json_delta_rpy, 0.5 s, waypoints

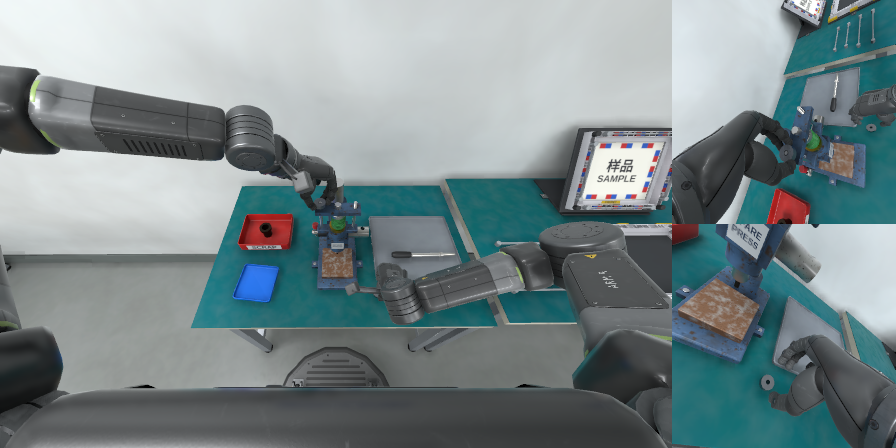R 327 -135 801, 0 0 -100, 99 -17 0, 44, tips 15 17 124, 24 76 126, 6 76 125, -10 40 66, -21 39 59. L 429 38 1061, 0 0 -100, -66 75 0, 19, tips 15 -30 124, 24 -64 125, 7 -63 126, -10 -43 56, -22 -42 51. Base. Head 0 52. Camera 71 -1 1443, 61 0 -79, 0 -100 0

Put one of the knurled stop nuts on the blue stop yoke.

{"right": {"position": {"x": -0.7, "y": 0.4, "z": 0.4}, "thumb": {"thumb_x": 0.3, "thumb_y": -0.3, "thumb_z": 0.0}, "middle": {"middle_x": 0.0, "middle_y": -0.1, "middle_z": 0.2}, "ring": {"ring_x": 0.0, "ring_y": 0.0, "ring_z": 0.1}, "little": {"little_x": 0.4, "little_y": 0.0, "little_z": 0.0}}, "left": {"position": {"x": 0.2, "y": 0.7, "z": -1.1}, "rotation": {"roll": -0.3, "pitch": 0.1, "yaw": -40.5}, "grip": 0.05, "thumb": {"thumb_x": 1.4, "thumb_y": -19.6, "thumb_z": -6.9}, "index": {"index_x": -2.3, "index_y": 10.7, "index_z": -3.2}, "middle": {"middle_x": -0.6, "middle_y": 10.9, "middle_z": -4.4}, "ring": {"ring_x": -0.1, "ring_y": -0.3, "ring_z": -0.2}, "little": {"little_x": 0.4, "little_y": 0.0, "little_z": 0.0}}, "base": {"forward": -0.4, "left": 0.3, "turn_left": 0.0}}
